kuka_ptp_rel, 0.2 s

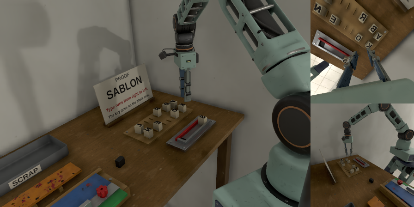R joints 1 45 -14 79 11 58 88, 608 -95 943, -1 0 -100, 97 -25 -1, 36. Torso joints 376. Base. Camera -201 408 1400, 81 -37 -46, -45 -89 -7

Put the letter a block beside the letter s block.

PTP_REL {A1 2.27, A2 5.58, A3 4.26, A4 -11.28, A5 -3.61, A6 5.35, A7 -15.38}
